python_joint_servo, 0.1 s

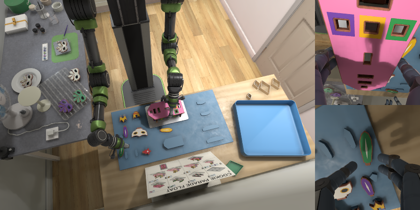R joints 7 30 70 38 -91 104, 660 -226 71, -1 -2 -100, -30 -95 2, 37, tips 0 -28 146, 12 26 147, -12 27 147. L joints -10 -3 118 5 -73 -164, 495 102 102, 0 -27 -96, 100 1 0, 108, tips 0 63 146, 12 -63 147, -12 -62 146. Torso joints 703. Base. Camera 904 -37 1172, -38 8 -92, 23 97 -1
right.servo_j([0.121, 0.516, 1.222, 0.666, -1.587, 1.817])
right.gripper.move(0.037)
right.move_thumb(0.000, -0.028, 0.146)
right.move_index(0.012, 0.026, 0.147)
right.move_middle(-0.012, 0.027, 0.147)
left.servo_j([-0.169, -0.050, 2.055, 0.096, -1.267, -2.856])
left.gripper.move(0.108)
left.move_thumb(0.000, 0.063, 0.146)
left.move_index(0.012, -0.063, 0.147)
left.move_middle(-0.012, -0.062, 0.146)
torso.move(0.703)
base.move(0.000, 0.000, 0.000)

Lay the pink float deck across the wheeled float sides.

right.servo_j([0.121, 0.518, 1.212, 0.666, -1.580, 1.811])
right.move_index(0.012, 0.026, 0.146)
right.move_middle(-0.012, 0.027, 0.146)
left.servo_j([-0.169, -0.050, 2.054, 0.095, -1.266, -2.855])
left.gripper.move(0.093)
left.move_thumb(0.000, 0.059, 0.147)
left.move_index(0.012, -0.059, 0.148)
left.move_middle(-0.012, -0.057, 0.147)
